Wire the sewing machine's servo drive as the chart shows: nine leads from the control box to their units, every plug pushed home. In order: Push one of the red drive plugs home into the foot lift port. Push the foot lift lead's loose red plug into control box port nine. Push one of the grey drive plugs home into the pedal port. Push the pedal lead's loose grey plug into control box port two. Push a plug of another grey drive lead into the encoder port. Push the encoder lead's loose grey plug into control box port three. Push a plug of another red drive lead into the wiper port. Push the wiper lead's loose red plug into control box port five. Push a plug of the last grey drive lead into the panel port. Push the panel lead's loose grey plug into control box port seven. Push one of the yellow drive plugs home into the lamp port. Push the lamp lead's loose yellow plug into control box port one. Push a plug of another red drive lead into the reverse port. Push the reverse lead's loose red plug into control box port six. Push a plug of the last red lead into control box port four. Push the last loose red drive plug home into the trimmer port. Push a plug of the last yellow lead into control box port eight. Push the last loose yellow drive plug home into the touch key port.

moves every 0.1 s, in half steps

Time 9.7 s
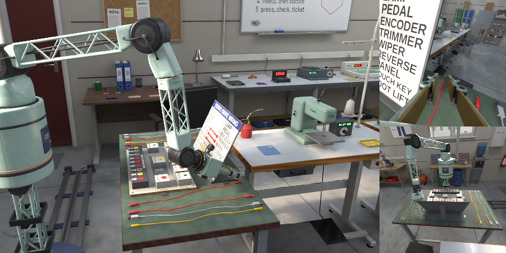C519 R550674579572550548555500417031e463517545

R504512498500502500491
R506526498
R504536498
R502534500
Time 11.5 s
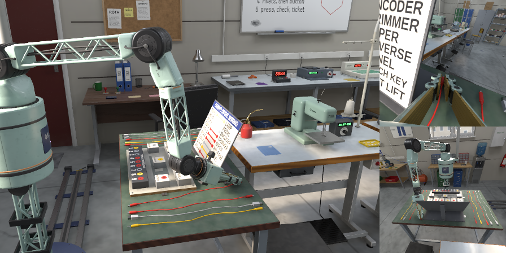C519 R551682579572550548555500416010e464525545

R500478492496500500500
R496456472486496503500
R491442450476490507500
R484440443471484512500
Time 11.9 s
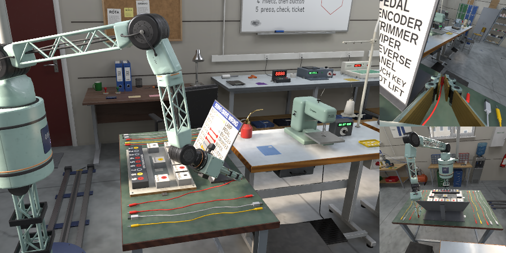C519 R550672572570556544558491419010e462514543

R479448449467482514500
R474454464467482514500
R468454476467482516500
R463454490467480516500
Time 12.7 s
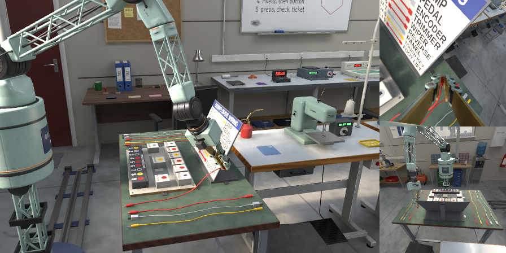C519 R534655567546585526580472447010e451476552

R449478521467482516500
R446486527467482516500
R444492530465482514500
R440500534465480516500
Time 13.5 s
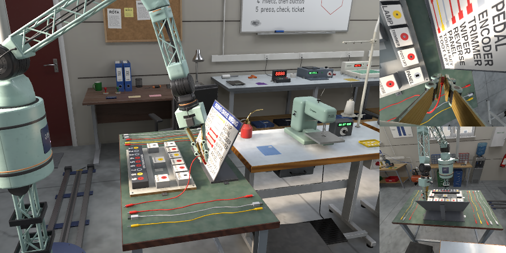C519 R512652580526596493595473486010e447461583

R437510550465482516500
R437514552465482516500
R441512552467482518500
R445514551467482518500
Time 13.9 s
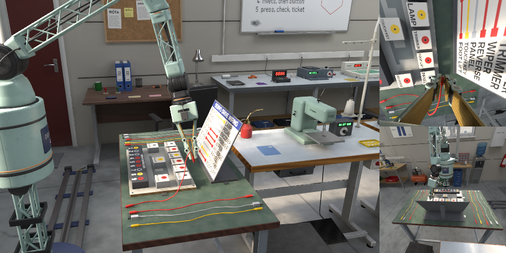C519 R501654590519595476598481502010e446462604

R445516551467482518500
R449520551467482516500
R453526547469484516500
R464532534477488511500
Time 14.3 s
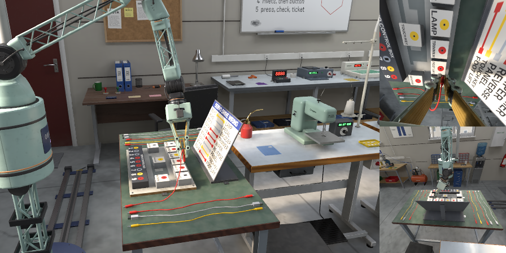C519 R489659601512589455598497519010e445470626

R477534521484492507500
R491528511494496504500
R496518504
hold
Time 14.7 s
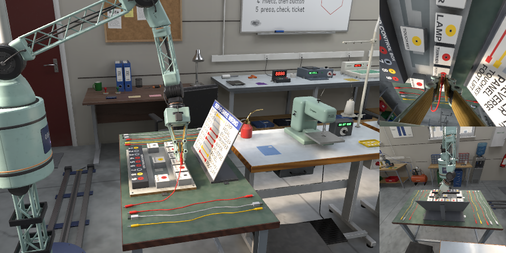C519 R487664603510586451598501522010e447477634

hold
hold
hold
R502506500500500502500
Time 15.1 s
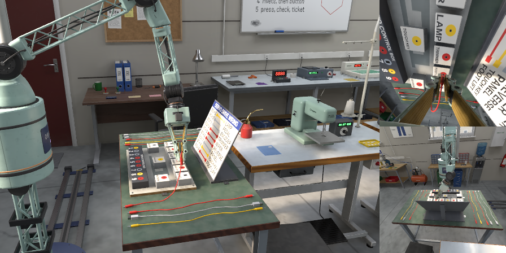C519 R487664603510587451598500522010e447477633

R502510500500500504500
R502512500
R500510500
R500508500
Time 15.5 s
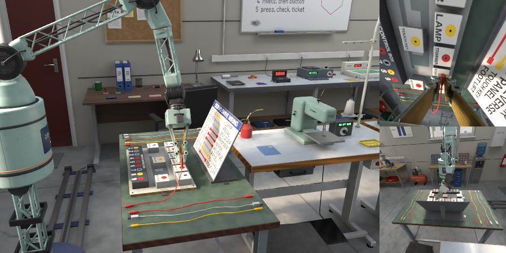C519 R487666603509587451598502521010e448479633

R500510500
hold
hold
hold
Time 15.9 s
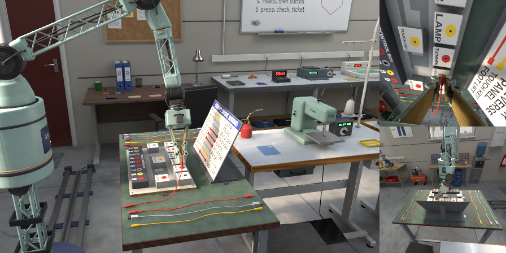C519 R487666603509587451598502522010e448480633

R500510500
R500514500500500500500
R500518500
R500518500
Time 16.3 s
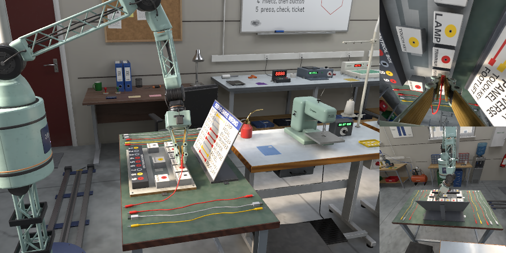C519 R487668603509586450598502521010e448482634

R500516500
hold
R500508500
R500500500
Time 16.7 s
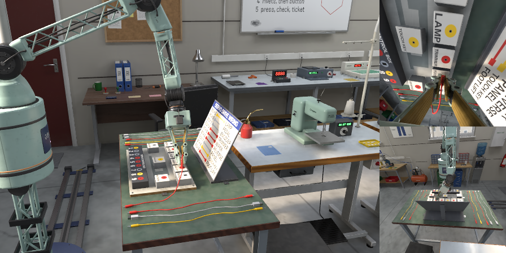C519 R487668603509586450598502522010e448482635

R500498500
hold
hold
R500498502500500500510
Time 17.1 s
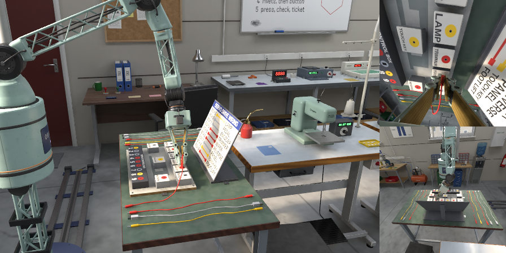C519 R487668603509587451598502522010e448481633

hold
hold
hold
R498494504
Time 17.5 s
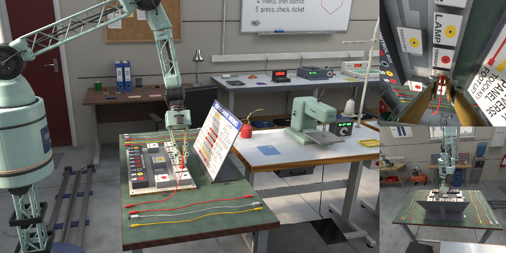C519 R487667603509587451598502522020e448481634

R499484510
R495460522
R492434537
R489418543504494502507
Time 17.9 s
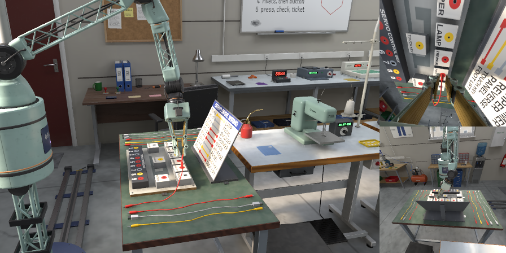C519 R486659608510587451598501522020e444474636

R486418541510484501500
R479436521516476503500
R472456502518470505500
R465476482520468507500
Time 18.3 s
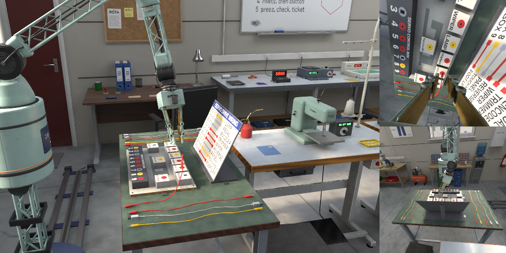C519 R481644613517592464591499541027e434456632

R454488471523468509500
R447496459523470511500
R445502453521470513500
R449508451521472515500
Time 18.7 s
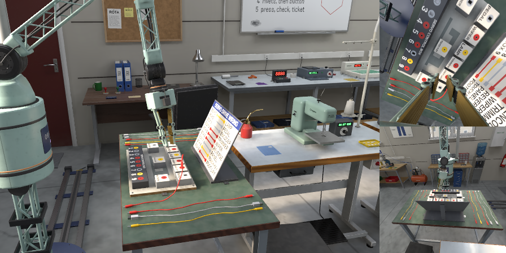C519 R471643605517597482579497561027e433446616

R455510451519474515500
R459512448519474515500
R457514449519474515500
R459516448519476515500
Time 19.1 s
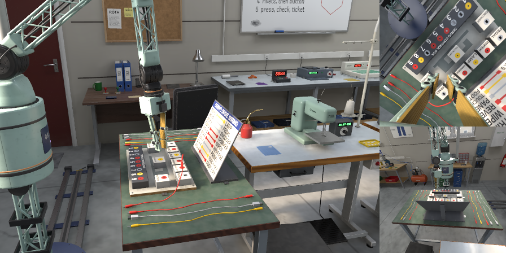C519 R462645594509600498566496575027e435444597

R459518450517476515500
R461520450515474517500
R463518450513474519500
R461520444513472521500
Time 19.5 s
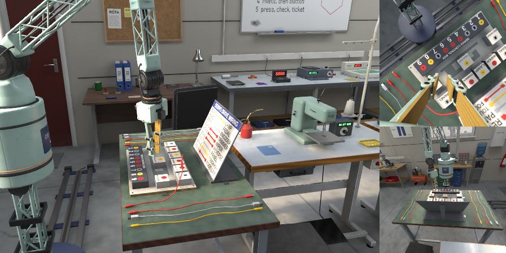C519 R456648586499600509553493585027e437447581

R458522432514470525500
R464520432512472525500
R472518444508472526500
R477518445504470526500
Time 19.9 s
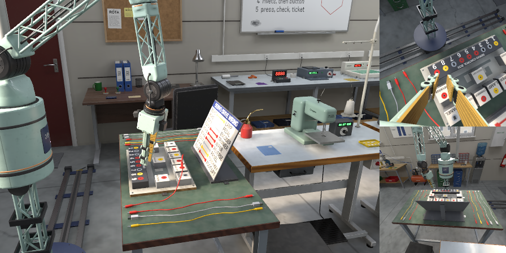C519 R449651574480597515536493593027e441454564

R481518445502472528500
R483518449500474528500
R485518451498472528500
R485518451496472528500
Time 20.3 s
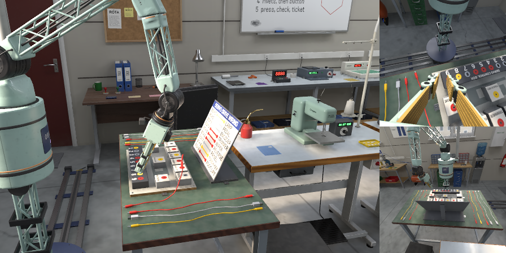C519 R444655560456589510515497599027e447465558

R487518453494472528500
R487520453494472528500
R487522455494472528500
R487524455492472529500
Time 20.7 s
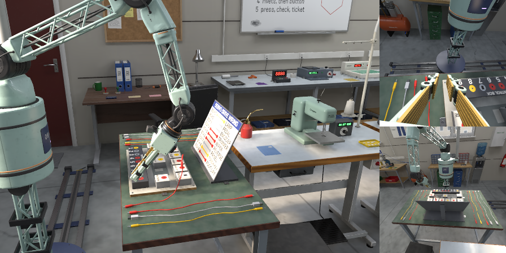C519 R441659549438578497496500600027e454480558

R491526458492472529500
R494528462492472529500
R496530464492472529500
R500534466492472529500
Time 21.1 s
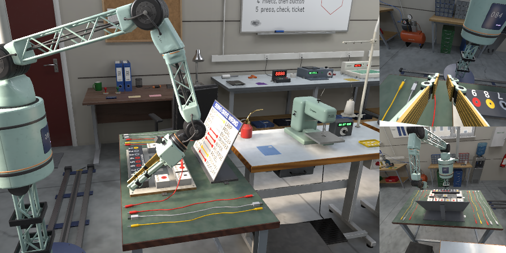C519 R440665540425563482477501597027e462498561

R502540470492472527500
R499548476493478522500
R495548484495484516500
R494538492496490508500
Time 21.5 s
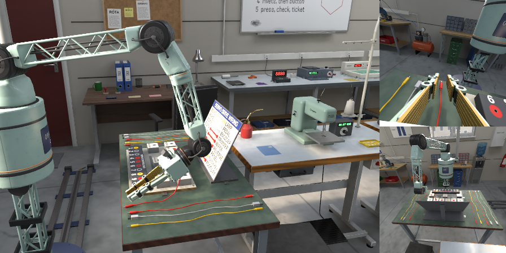C519 R439674534419550470465499594027e467519564

R496524500
hold
R500504502500498498500
hold
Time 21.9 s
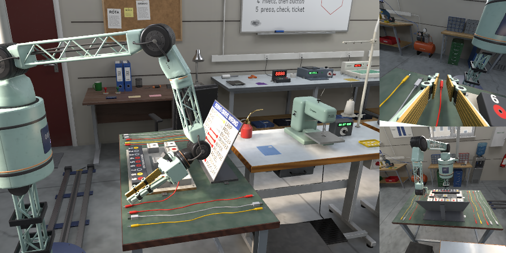C519 R439676534419550468463500593027e467523566

hold
hold
R498508500500500500493
R496518498
R496526498500498500500
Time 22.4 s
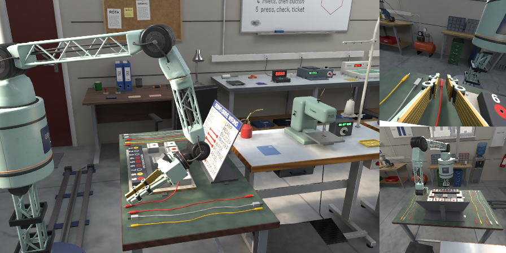C519 R438678534420550468463500593020e468524566

R498528500
R500520500
R500510500
hold
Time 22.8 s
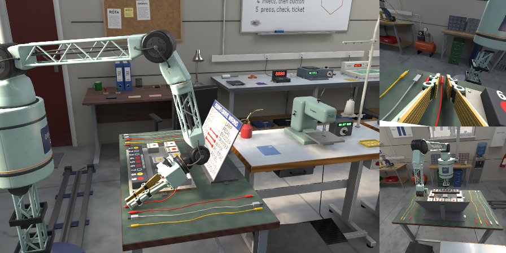C519 R438682534420550467462500593020e468528566

R500502500
R500502500500500500480
hold
hold
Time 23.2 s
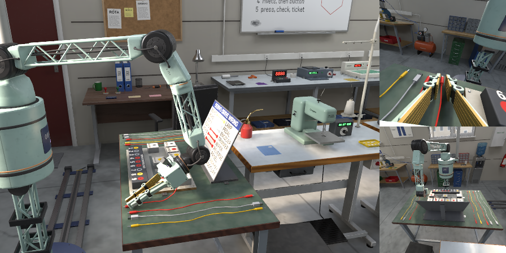C519 R438682534420550467462500593012e468529566

hold
hold
hold
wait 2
R500494500502500498500
